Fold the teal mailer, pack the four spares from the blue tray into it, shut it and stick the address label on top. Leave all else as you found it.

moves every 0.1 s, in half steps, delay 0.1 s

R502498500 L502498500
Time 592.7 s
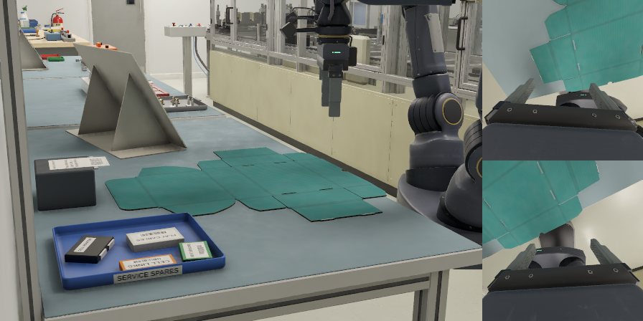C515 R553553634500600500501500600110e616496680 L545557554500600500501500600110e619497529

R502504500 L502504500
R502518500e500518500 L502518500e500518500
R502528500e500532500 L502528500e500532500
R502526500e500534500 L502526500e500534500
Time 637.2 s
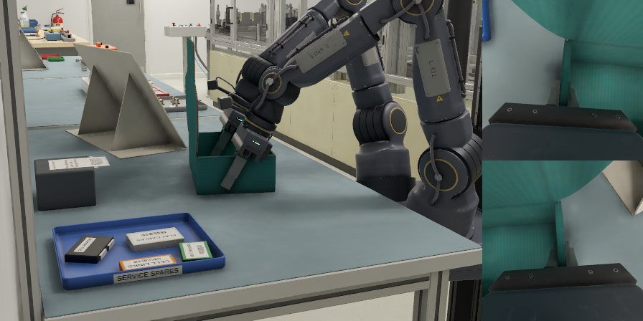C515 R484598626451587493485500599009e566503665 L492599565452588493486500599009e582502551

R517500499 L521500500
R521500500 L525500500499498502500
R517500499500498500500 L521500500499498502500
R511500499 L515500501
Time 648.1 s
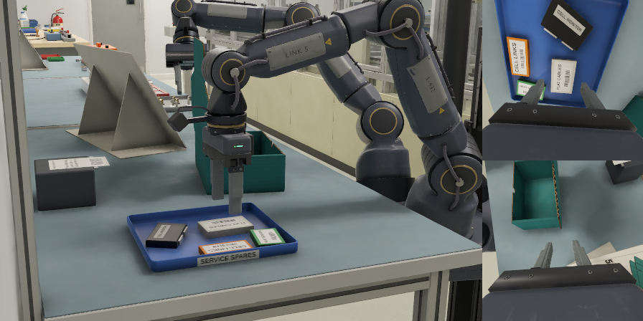C515 R468562648509583445401500483040e541520679 L495591508500600500462500592073e567512532

L502544501
L502546501
L502538501500500500464e484506505
L502520501e487504506
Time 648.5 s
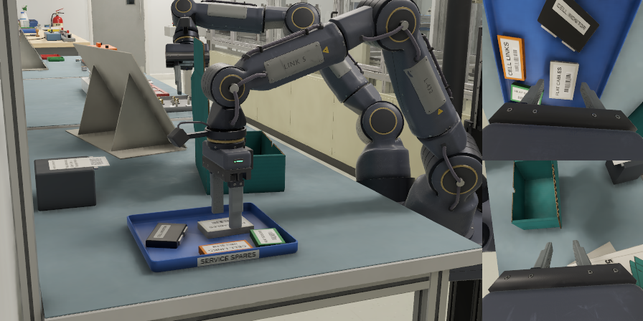C515 R468562648509583445401500483040e541520679 L495600509500600500461500592073e564513533

L502506501
hold
hold
hold
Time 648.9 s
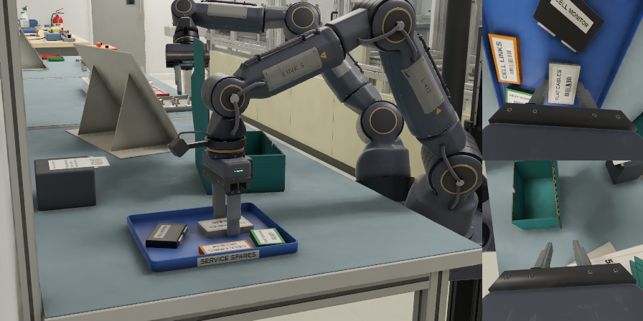C515 R468562648509583445401500483040e541519679 L495601509501600500461500592053e564514533

hold
hold
L502472501
L503442503
L510412514499502502500
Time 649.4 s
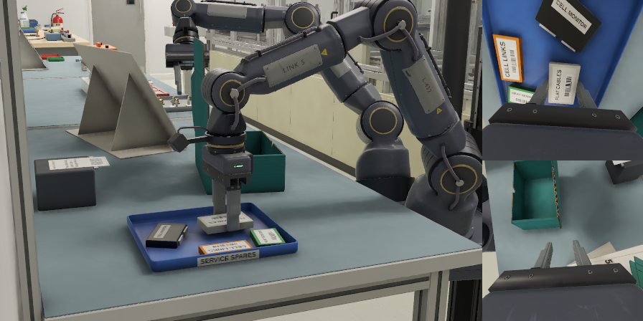C515 R468562648509583445401500483040e541519679 L495595509500600500461500592053e566512533

L520400530500506500500
L537418560500508500500
L551450588500508500500
L552468605501508498500
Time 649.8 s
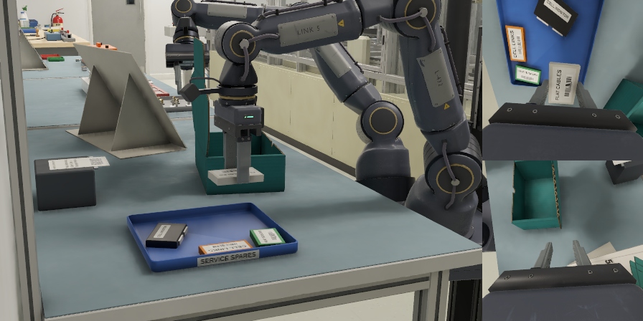C515 R468562648509583445401500483040e541519679 L502578522499600500466500594053e579505536

L543476613501508498500
L524484615501508498500
L503488619500508500500
L487492624502508501500
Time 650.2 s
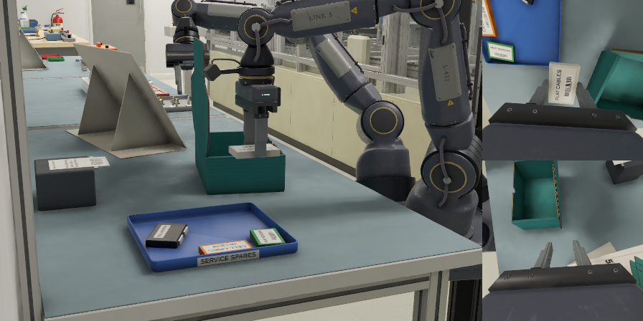C515 R468562648509583445401500483040e541520679 L507574547500600499472501596053e585502540

L479498623502508501500
L474504620500510500500
L472508617500510500500
L469510620502508501500
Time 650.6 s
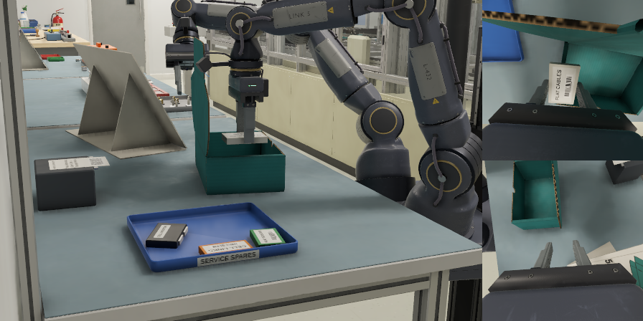C515 R468562648509583445401500483040e541520679 L501575574500600499478501598053e576504552

L468512616502508501500e452524571
L468512616
L469510614502504501500
L475510597
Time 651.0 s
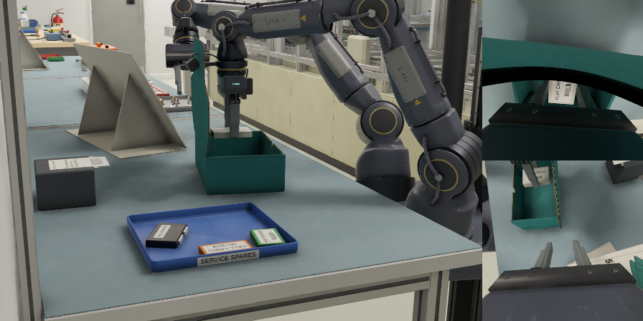C515 R468562648509583445401500484040e541520679 L494577600501600500483500598053e565511567

L480508573
L489504539
L499500510
hold
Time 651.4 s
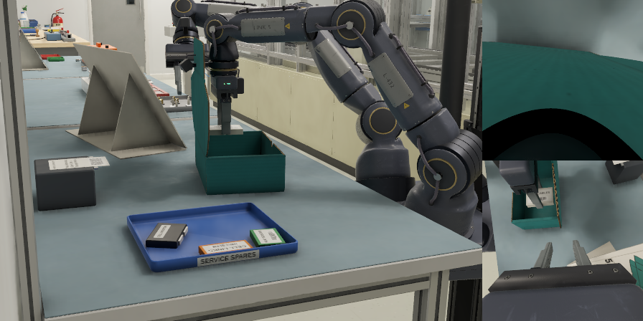C515 R468562648509583445401500483040e541520679 L491579610500600500483500599053e561515574

hold
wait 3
L501498496
hold
L503498497
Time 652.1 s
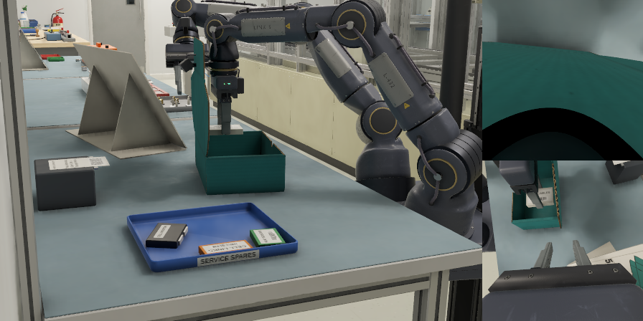C515 R468562648509583445401500483040e541520679 L491579610500600500483500599053e560515574

hold
hold
L504534499
L504572499499502502500
L504584499
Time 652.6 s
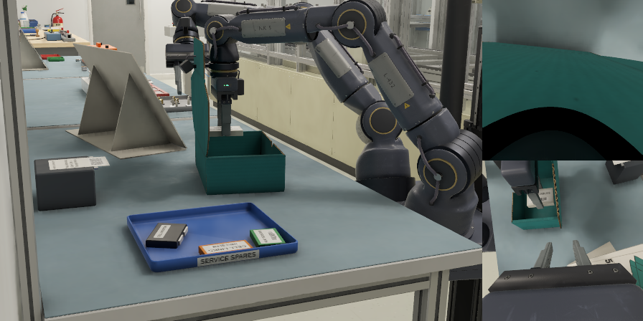C515 R468562648509583445401500483040e541520679 L491584610500600500483500599053e560515574

L506580500
L504560499
L503536499500500500511
L503516499
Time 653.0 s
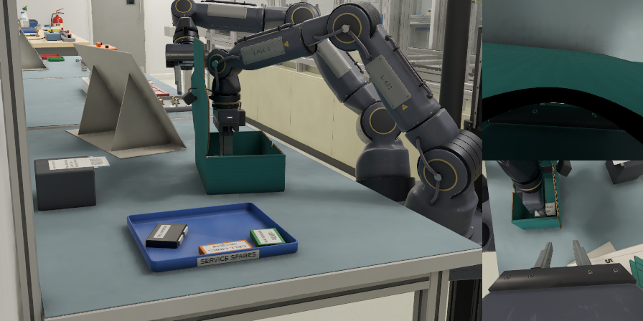C515 R468562648509583445401500483040e541520679 L492600610500600500484500599053e558517575

hold
hold
L503500499
hold
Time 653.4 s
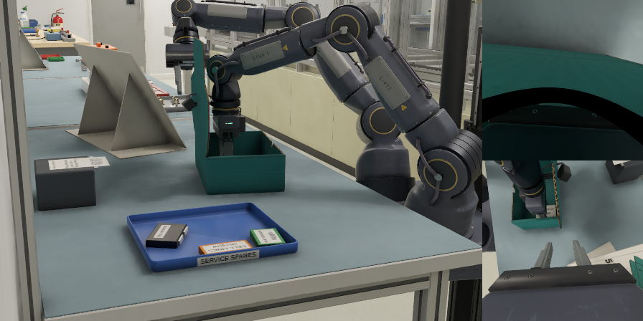C515 R468562648509583445401500483040e541520679 L492601610500600500484500599064e558517575

hold
hold
hold
L503462499
L503426497
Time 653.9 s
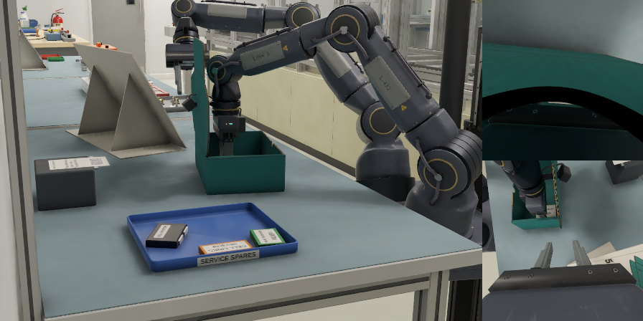C515 R468562648509583445401500483040e541520679 L492598610500600500484500599064e558517575

L507404498
L510402495
L516410476
L521426448
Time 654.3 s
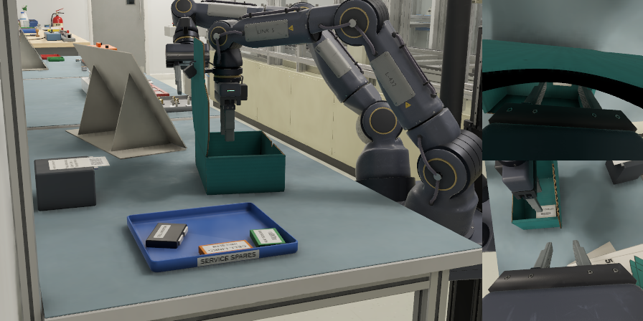C515 R468562648509583445401500483040e541520679 L494578608500600500484500599064e563513571

L522458421
L522486402
L523498398
L523500396
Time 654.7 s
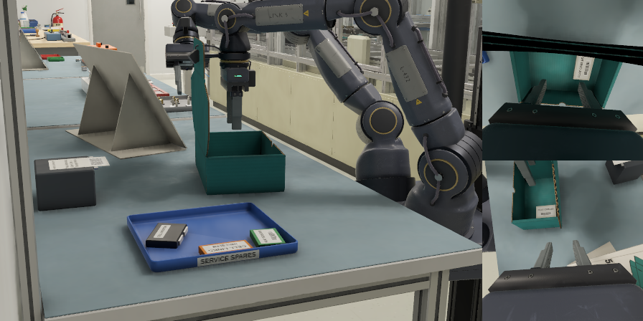C515 R468562648509583445401500483040e541520679 L499573586500600500484500599064e571506559

L523500398500502500500
L521500396500506500539
L521502397500508500500
L521502396500508500500
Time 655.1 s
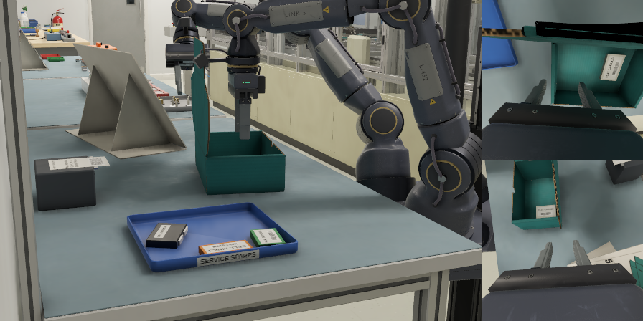C515 R468562648509583445401500483040e541520679 L503573566500600500488500599064e578504547

L521502396498508499500
L518504399498508499500
L510504398500506500500
L497504398500506500500
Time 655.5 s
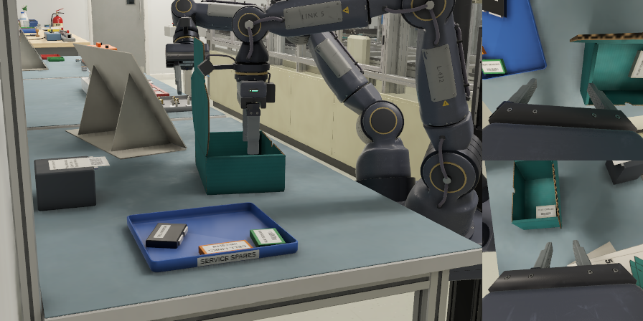C515 R468562648509583445401500483040e541520679 L506574543500600500493500600103e584503538

L477502402500508500500e471512491
L455502412498508499500
L440500419498508499500
L432500423500508500500
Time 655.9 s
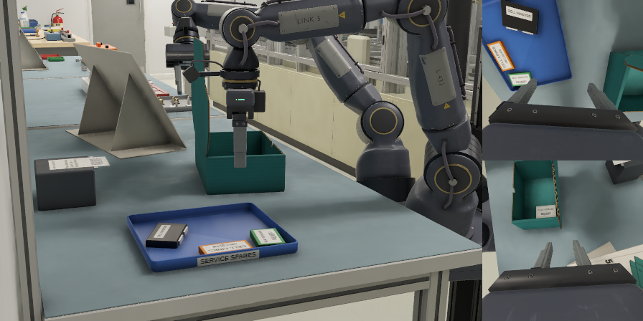C515 R468562648509583445401500484040e541520679 L497575523500600500500500600103e574508536

L427500426499508502500
L429500428499508502500
L433500434500506500500
L437500435500506500500
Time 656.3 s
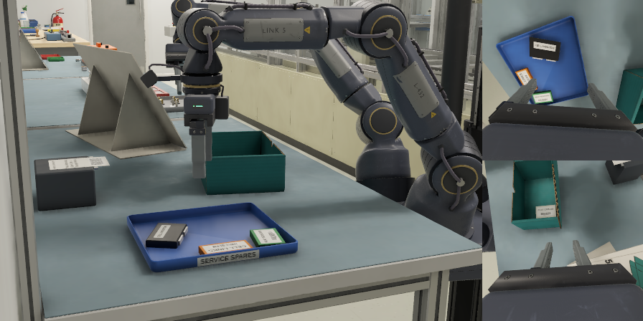C515 R468562648509583445401500484040e541520679 L479575506501600501506499600103e555520532

L446522447499506502500
L459554457499506502500
L475568473499506502500
L490564491
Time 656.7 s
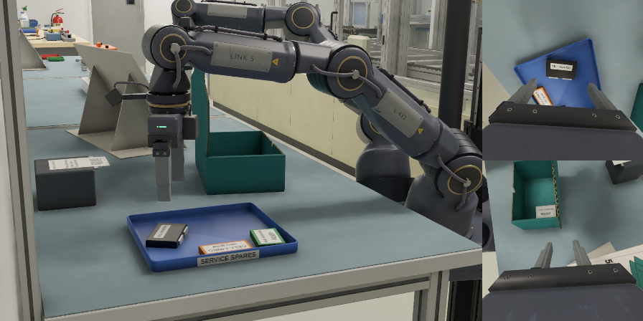C515 R468562648509583445401500484040e542520679 L471585498500600501510499599103e544535526

L500540500
L504516501
L502504501
L502500501
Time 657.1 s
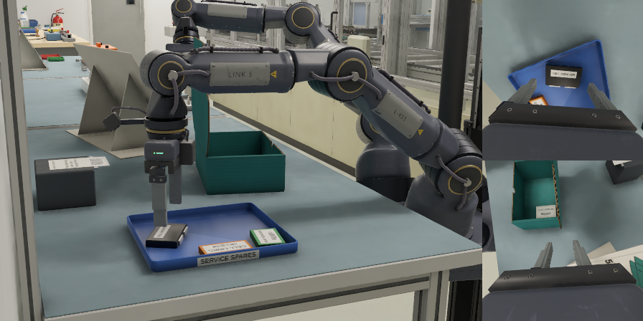C515 R469562648509583445401500483040e542520679 L471591498500600500511500599103e544534526

hold
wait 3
L503498503
hold
hold
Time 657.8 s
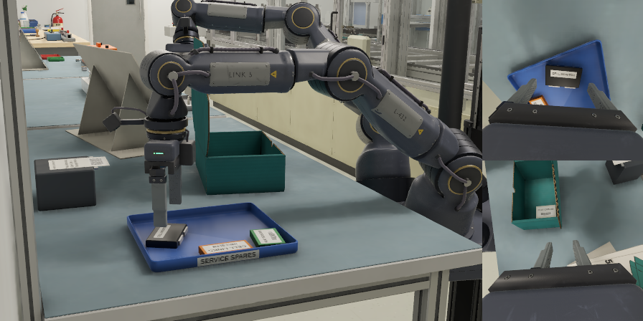C515 R468562648509583445401500483040e542520679 L471591498500600500511500599103e544534527

hold
L501522503
L501544504
L501546503
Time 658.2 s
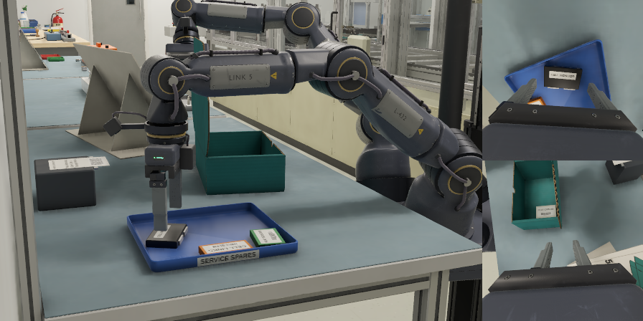C515 R468562648509583445401500483040e542520679 L471596499500600500511500599103e544534527

L502538501500502500470
L504522501
L502506501
hold
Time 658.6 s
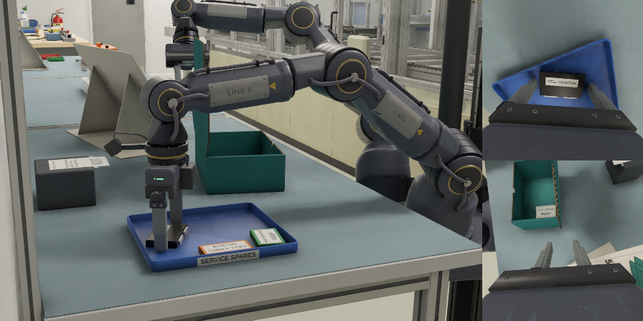C515 R468562648509583445401500483040e542520679 L471601499500600500511500599103e544534526

hold
hold
hold
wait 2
L504470501
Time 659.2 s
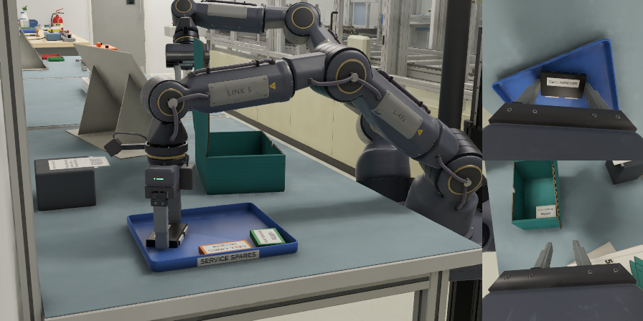C515 R468562648509583445401500483040e542520679 L471601499500600500511500599084e544534526

L504438501500498500500
L509404505500496500500
L519390513500494500500
L542408533500492500500
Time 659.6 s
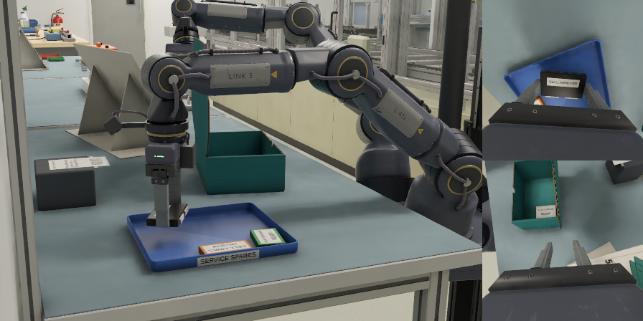C515 R468562648509583445401500483040e542520679 L472586499500600500509500600084e546531528

L565442553500492500500
L583470567498492499500
L597486578500490500500
L604496582501490498500
